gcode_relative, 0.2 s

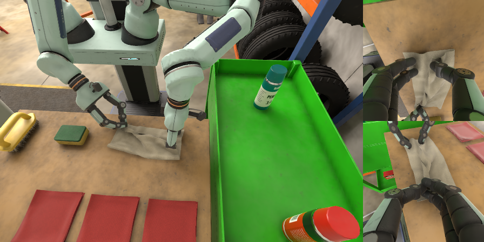R 509 174 830, 30 64 -70, 91 -42 0, 0, tips 0 -3 173, 15 4 177, -15 3 176. L 550 368 823, 2 -13 -99, 100 -6 2, 30, tips 0 27 176, 15 -26 176, -15 -24 178. Camera 872 433 1345, -60 -6 -80, -8 100 -2

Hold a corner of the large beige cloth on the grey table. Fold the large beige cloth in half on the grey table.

T1 G91 G1 X-0.9 Y-4.8 Z0.1
T2 G91 G1 X-8.5 Y-3.4 Z-0.1 A-0.3 B0.0 C2.2 S31.9
